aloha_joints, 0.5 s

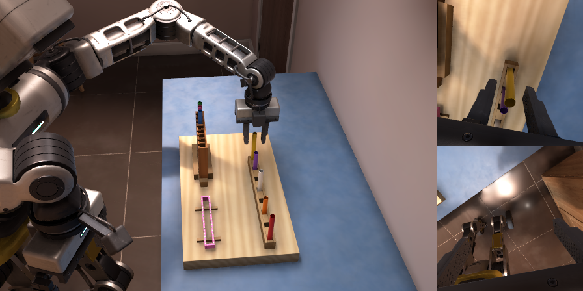R joints -16 135 37 102 -46 93 -146, 373 -278 1200, 0 0 -100, 0 -100 0, 110. L joints 106 55 -120 81 -78 76 -48, 497 371 943, 0 0 -100, 94 34 0, 36. Torso joints 423. Base. Camera 646 -572 1754, -19 72 -66, 97 26 0
[1.851, 0.963, -2.086, 1.409, -1.361, 1.323, -0.842, 0.33, -0.283, 2.350, 0.641, 1.772, -0.797, 1.617, -2.554, 1.00, 0.423, 0.000, 0.000, 0.000]

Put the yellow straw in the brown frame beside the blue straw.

[1.851, 0.964, -2.086, 1.409, -1.361, 1.324, -0.842, 0.09, -0.283, 2.350, 0.641, 1.771, -0.797, 1.617, -2.554, 1.00, 0.423, 0.000, 0.000, 0.000]
